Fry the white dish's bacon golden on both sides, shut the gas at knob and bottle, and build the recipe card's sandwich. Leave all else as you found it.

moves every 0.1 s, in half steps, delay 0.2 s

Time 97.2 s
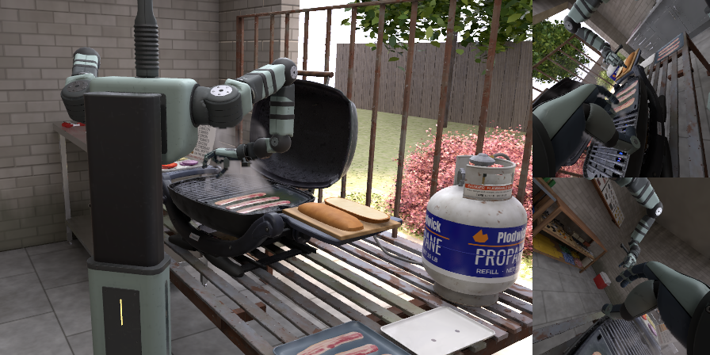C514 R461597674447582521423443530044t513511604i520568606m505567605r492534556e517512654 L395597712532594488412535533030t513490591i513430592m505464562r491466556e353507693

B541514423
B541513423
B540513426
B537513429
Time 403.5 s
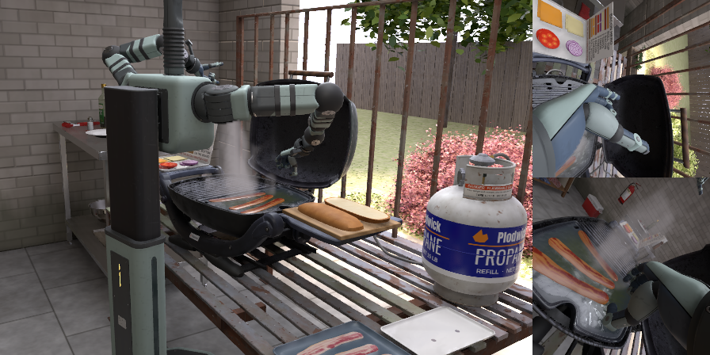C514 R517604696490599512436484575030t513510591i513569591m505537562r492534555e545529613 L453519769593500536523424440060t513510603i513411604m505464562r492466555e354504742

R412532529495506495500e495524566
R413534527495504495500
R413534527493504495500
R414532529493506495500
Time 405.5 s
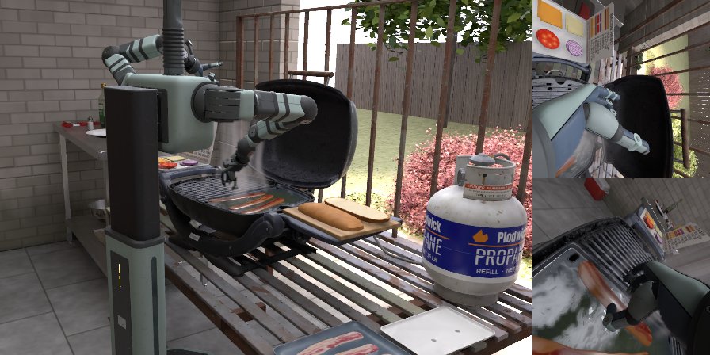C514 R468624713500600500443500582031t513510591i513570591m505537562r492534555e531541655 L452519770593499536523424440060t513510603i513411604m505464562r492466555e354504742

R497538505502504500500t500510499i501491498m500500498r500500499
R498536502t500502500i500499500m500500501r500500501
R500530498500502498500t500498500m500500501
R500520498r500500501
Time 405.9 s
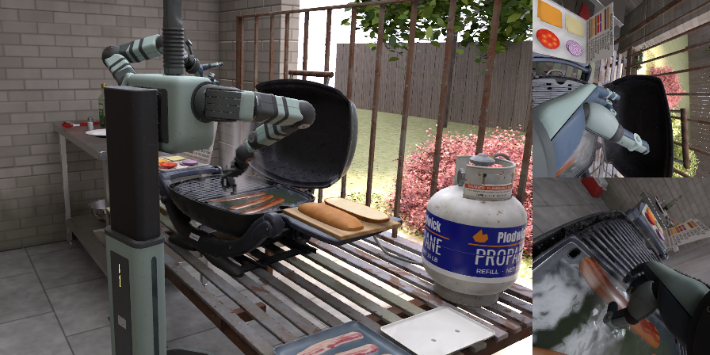C514 R468632714500600500445500583021t513516590i514563590m505537561r492534555e529547657 L452519770593499536523424440060t513510603i513411604m505464562r492466555e354504742

R499510496500500500500t500497500e499514496
hold
R502500498
hold
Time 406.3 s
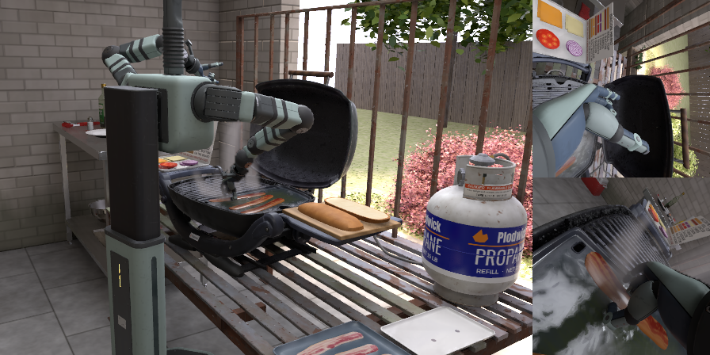C514 R468635714500600500445500584028t513511591i513567591m505537562r492534556e529549656 L452519770593499536523424440060t513510603i513411604m505464562r492466555e354504742

hold
R498502498
R500506498
R499508496
R500498498
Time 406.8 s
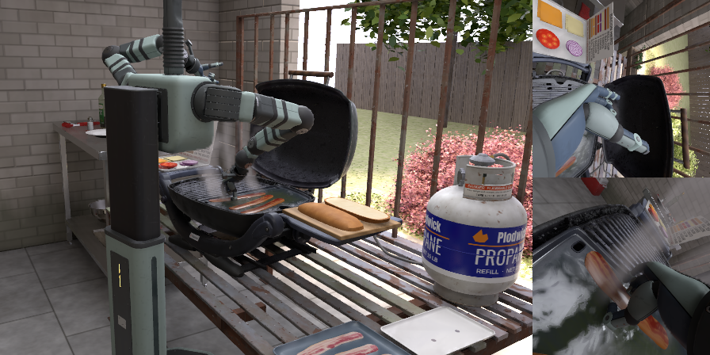C514 R468635714500600500445500584028t513511591i513567591m505537562r492534556e529550657 L452519770593499536523424440060t513510603i513411604m505464562r492466555e354504742

R501498496
hold
hold
hold
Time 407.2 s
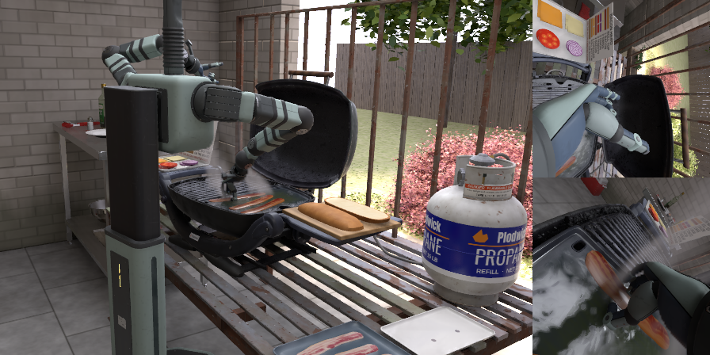C514 R468635714500600500445500584028t513511591i513567591m505537562r492534556e529550657 L452519770593499536523424440060t513510603i513411604m505464562r492466555e354504742

hold
Ri500500501
R501500496
R505500491
R506500487
R508500487
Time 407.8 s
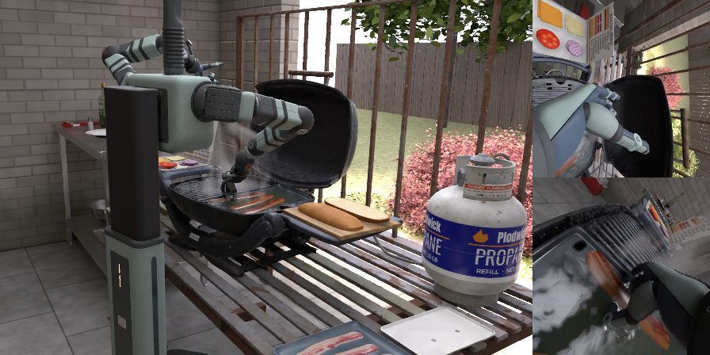C514 R468635713500600500445500584028t513511591i513568592m505537562r492534556e529550656 L452519770593499536523424440060t513510603i513411604m505464562r492466555e354504742

R508500487
R508500487
R506500489i500500499
hold
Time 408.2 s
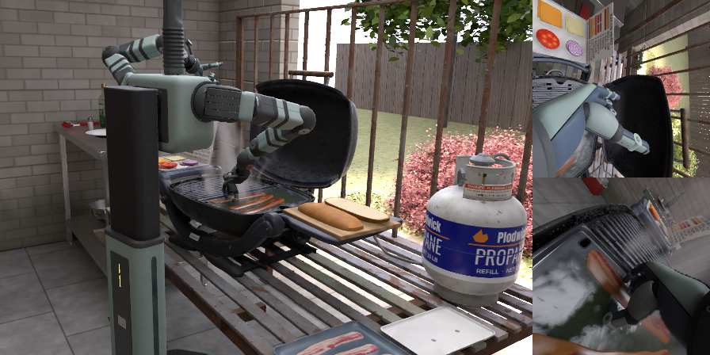C514 R470635711500600500445500584028t513511591i513568592m505537562r492534556e531549654 L452519770593499536523424440060t513510603i513411604m505464562r492466555e354504742

hold
hold
R500480498
R502460498
R523448490502498502500
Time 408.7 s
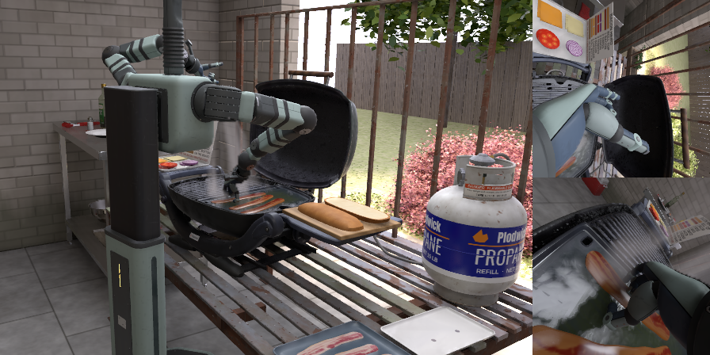C514 R470635710500600500445500584028t513511591i513567591m505537562r492534556e531548654 L452519770593499536523424440060t513510603i513411604m505464562r492466555e354504742

R550446482505496503500
R577448473507494505500
R592452468507494505500e544462410
R596452466507492507500e535468407
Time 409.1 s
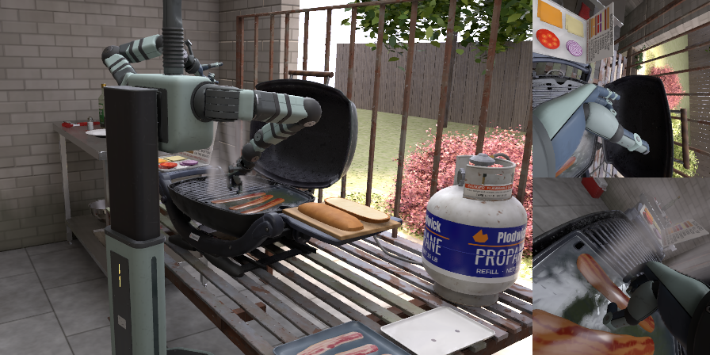C514 R477624709499600502444497583028t513511591i513567591m505537562r492534556e538539644 L452519770593499536523423440060t513510603i513411604m505464562r492466555e354504742

R596452466505492507500e525470409
R596452468507492505500
R594452468507492505500
R594452468507492505500
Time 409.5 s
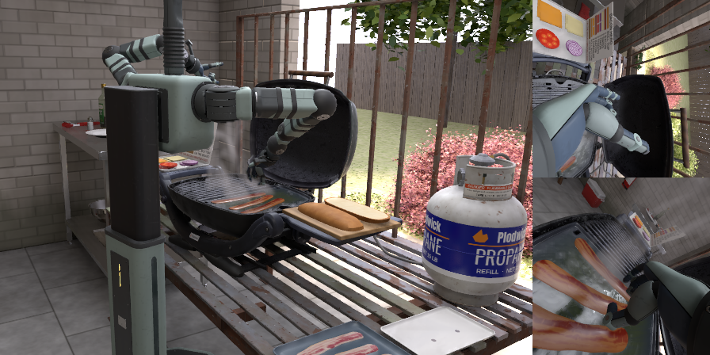C514 R498614702494600507440490579028t513511591i513567591m505537562r492534556e544532623 L453519769593500536523424440060t513510603i513411604m505464562r492466555e354505742

R592456468505494505500
R575464473505496505500
R552474481503496504500
R527486489
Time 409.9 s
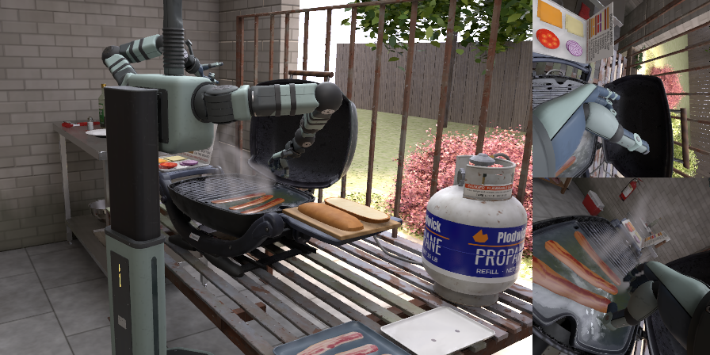C514 R519603695489599513436483575028t513511591i513567591m505537562r492534556e544527610 L453519769593499536523424440060t513510603i513411604m505464562r492466555e354505742

hold
hold
hold
hold
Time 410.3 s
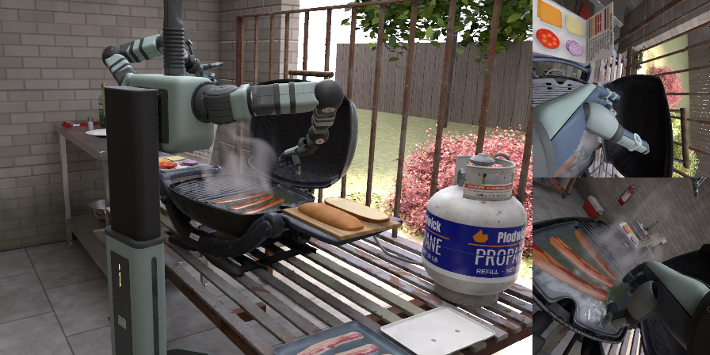C514 R523602693488598513435483574028t513511591i513567591m505537562r492534556e544526609 L453519769593500536523424440060t513510603i513411604m505464562r492466555e354505742

R498498498502500500500
hold
hold
hold
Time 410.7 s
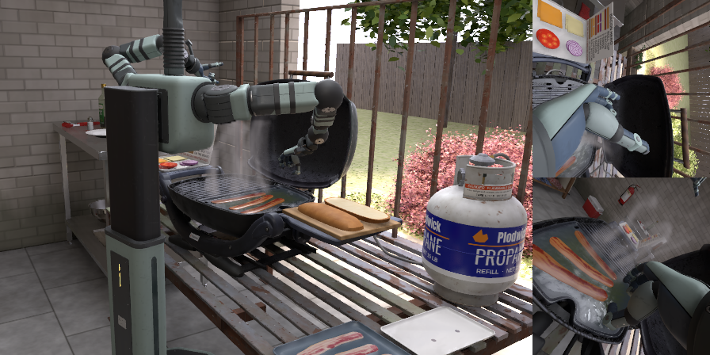C514 R523602694488598513435482574028t513511591i513567591m505537562r492534556e544526609 L453519769593500536523424440060t513510603i513411604m505464562r492466555e354505742

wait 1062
R491510520498500498500t500503500i500497501
R483522543495500497500t501506500i501494501
R474534565495500495500t501510500i501491501e499520579
R471540580495500495500t501510500i501489500
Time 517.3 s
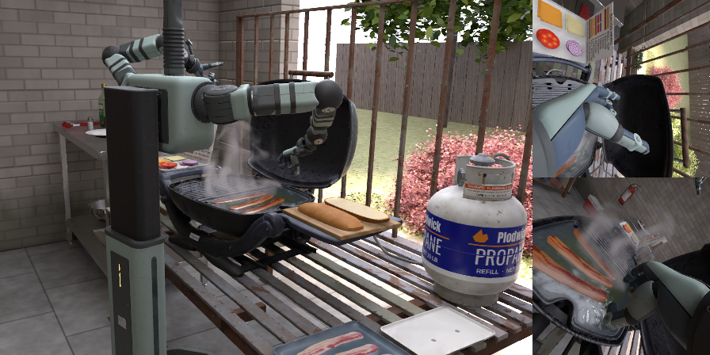C514 R521604698489599512435484574025t513514591i513565592m505537562r492534556e544527615 L453519769593499536523424440060t513510603i513411604m505464562r492466555e354505742

R468544585493500493500t501508500i501495500
R466544587493500493500i501494500
R464544585493500493500t501504500
R466542585495500493500t500499498i501492497m500500499r500500499
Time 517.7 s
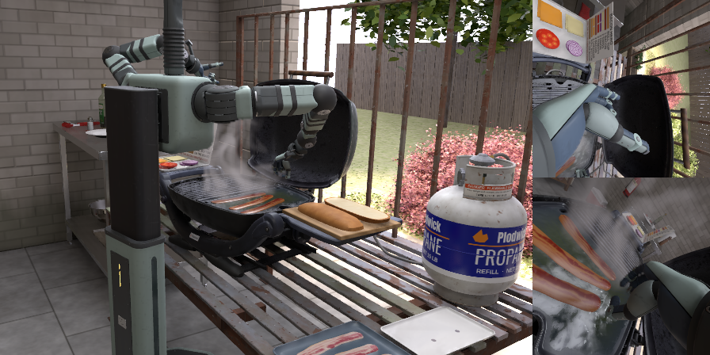C514 R515614716494600506434491575010t514524591i515556592m505537562r492534556e541532637 L453519770593500536523424440060t513510603i513411604m505464562r492466555e354504742

R468542585495502493500t500495500i500499500m500499500
R469542580495502495500t500498500m500499500
R474532563495500495500t500502500i500500501m500500501
R483522541t501512496i502489495m500501498r500500499
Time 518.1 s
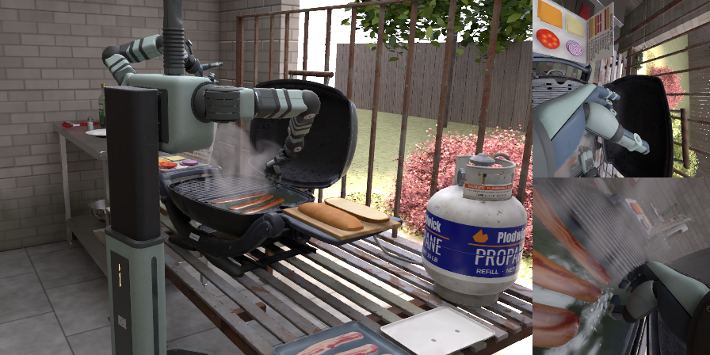C514 R508623735498600501434498575010t514522590i515552591m505536562r492534555e530539658 L452519770593500536523424440060t513510603i513411604m505464562r492466555e354504742

R493510519t500501500i500500499m500501500r500500501
Rt500501500i500501500r500500501
Rt500497502i499507503m500500501
Rt500499501
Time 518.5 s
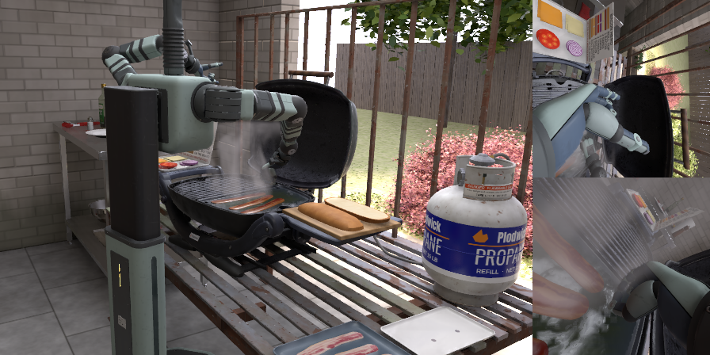C514 R506627741499600500434500575004t515527590i515550591m505537562r492534556e524542664 L452519770593499536523424440060t513510603i513411604m505464562r492466555e354504742

R500498498
hold
hold
hold
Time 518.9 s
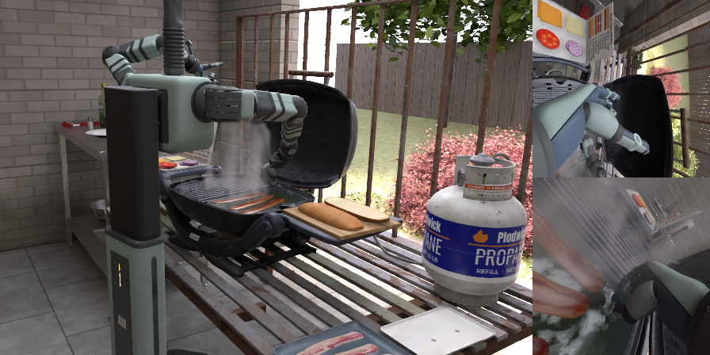C514 R506627741500600500434500575006t515526590i515553592m505537562r492534556e524542664 L452519770593499536523424440060t513510603i513411604m505464562r492466555e354505742

hold
hold
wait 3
R497518496500502498500
R495538497
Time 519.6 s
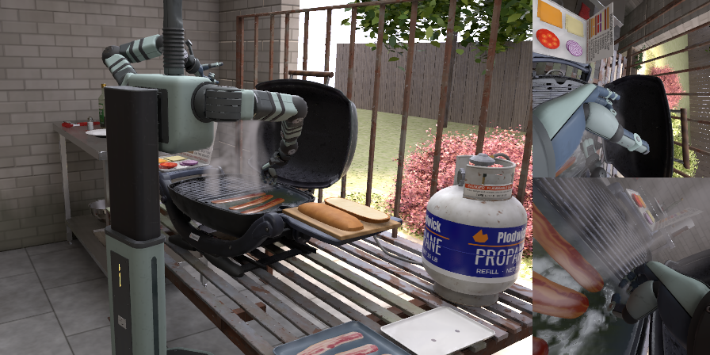C514 R506627741500600500434500575006t515526590i515553592m505537562r492534556e524542664 L452519770593499536523424440060t513510603i513411604m505464562r492466555e354504742

R495540497
R499530496
R499518496
hold
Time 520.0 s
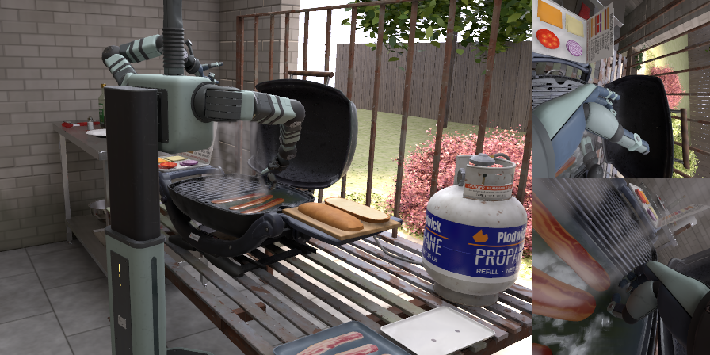C514 R505634741500600499435501576006t515526590i515553592m505537562r492534556e521547666 L452519770593499536523424440060t513510603i513411604m505464562r492466555e354504742

hold
hold
hold
R499502496
R499506496
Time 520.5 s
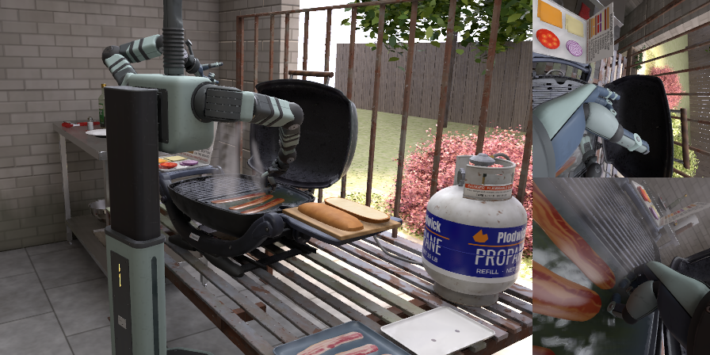C514 R505635741500600499435501576006t515526590i515553592m505537562r492534556e521548666 L452519770593499536523424440060t513510603i513411604m505464562r492466555e354504742

R499508496
R501496496
R501496496
hold
